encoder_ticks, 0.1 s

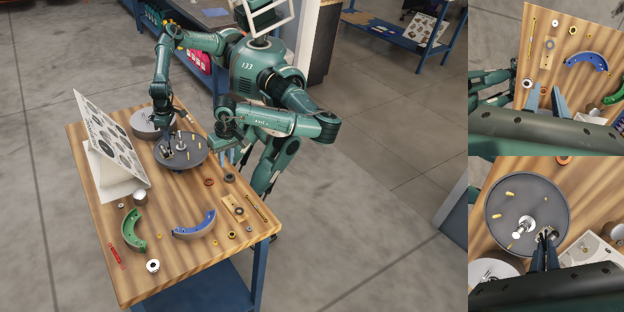R joints 114 -5 -119 69 -54 73 99, 484 61 144, -1 0 -100, 61 79 0, 4. L joints 124 75 -109 112 104 -99 127, 384 359 207, -1 -1 -100, 100 1 -1, 22. Torso joints 386. Base. Camera 767 1065 947, -38 -64 -67, -87 50 1
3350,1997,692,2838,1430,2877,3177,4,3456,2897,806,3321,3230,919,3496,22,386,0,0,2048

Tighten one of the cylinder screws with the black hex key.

3325,2009,734,2836,1383,2902,2855,0,3456,2897,807,3321,3230,918,3496,22,386,0,0,2048
